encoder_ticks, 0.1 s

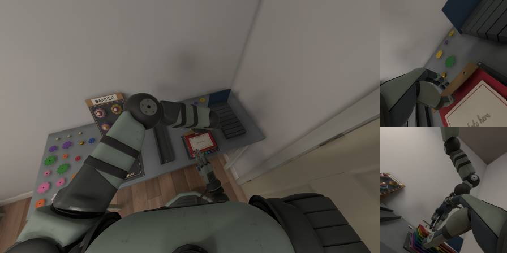R joints -11 36 105 114 -62 -24 -161, 318 -58 81, 84 40 -36, 38 3 92, 81, tips 13 -11 103, 20 89 104, 5 90 105, -8 33 55. L joints 100 -20 55 76 69 11 23, 485 -70 64, -8 1 -100, -96 -27 7, 17, tips 12 -23 104, 20 -52 106, 5 -53 105, -9 -34 52. Torso joints 765. Base. Head -6 57. Camera 122 -9 684, 53 -5 -84, -10 -99 0
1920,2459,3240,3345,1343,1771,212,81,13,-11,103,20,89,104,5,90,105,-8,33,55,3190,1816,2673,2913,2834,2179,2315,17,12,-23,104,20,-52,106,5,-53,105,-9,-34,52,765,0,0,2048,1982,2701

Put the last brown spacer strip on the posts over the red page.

1920,2459,3240,3345,1343,1771,212,81,13,-11,103,19,89,105,5,90,105,-8,33,55,3183,1813,2667,2910,2830,2182,2315,2,13,-28,103,20,-49,105,5,-52,105,-9,-34,52,765,0,0,2048,1982,2701
